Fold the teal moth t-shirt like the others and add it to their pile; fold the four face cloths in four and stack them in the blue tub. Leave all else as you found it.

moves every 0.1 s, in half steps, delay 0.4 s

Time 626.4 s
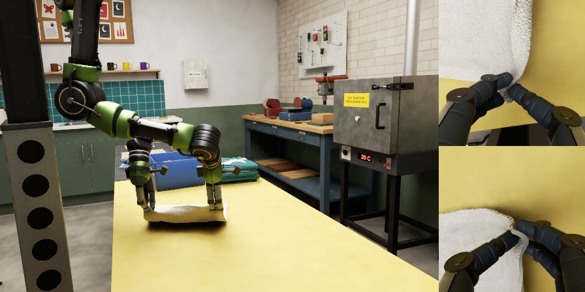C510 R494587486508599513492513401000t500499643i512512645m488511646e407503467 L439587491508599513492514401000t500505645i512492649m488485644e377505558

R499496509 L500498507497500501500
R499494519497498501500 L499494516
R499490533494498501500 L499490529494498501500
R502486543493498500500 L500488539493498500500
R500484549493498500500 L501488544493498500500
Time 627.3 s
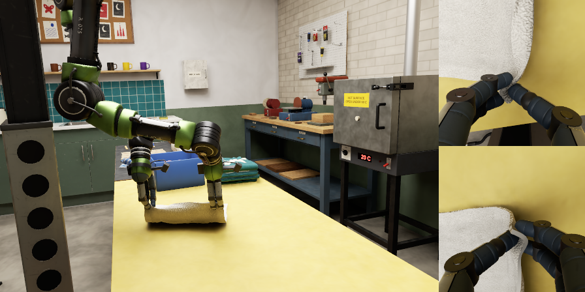C510 R494585491507599510493510401000t500499643i512512645m488511646e407503464 L440585495507599510493510401000t500505645i512492649m488485644e372505562

R501490552493498500500 L500492546492500502500
R501494552492498502500 L501496547493500500500
R502500553489500502500 L500502549493500500500
R502504553487500501500 L500508549493500500500
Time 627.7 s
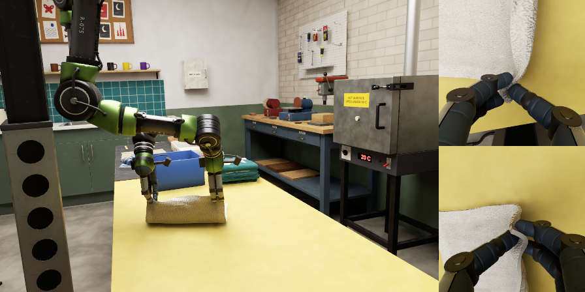C510 R494583499507600505493506400000t500499643i512512645m488511646e409503462 L440583502507600506494506400000t500505645i512493649m488485644e369505564

R501508552486500500500 L500510549493500500500
R502512550484500499500 L500512549492500502500
R500514549483500500500 L500514549493500500500
R502516550484500501500 L499516548493500500500
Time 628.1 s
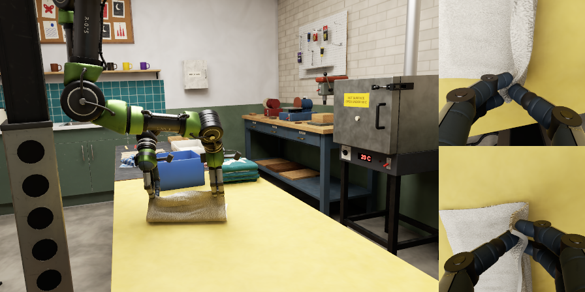C510 R495582507506600500494500400000t500499643i512512645m488511646e413504459 L440583510507600501494502400000t500505645i512493649m488485644e364505566

R501518547486502503500 L500518546494500501500
R501524544486500503500 L499520543493500503500
R502528543486500503500 L502522540493500503500
R500530542485500504500 L501524537492500504500
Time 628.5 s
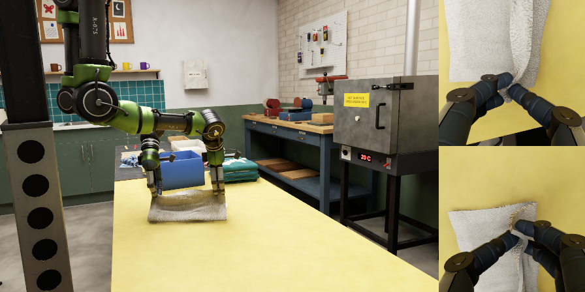C510 R495584516506599490494491401000t500499643i512512645m488511647e420505460 L441585518506600496494496400000t500505645i512493649m488485644e361504566

R502530540487500505500 L502526536495500504500
R500532539487500505500 L501526534495500504500
R501534537488500504500 L501526534496500502500
R500532532489500502500 L499524529
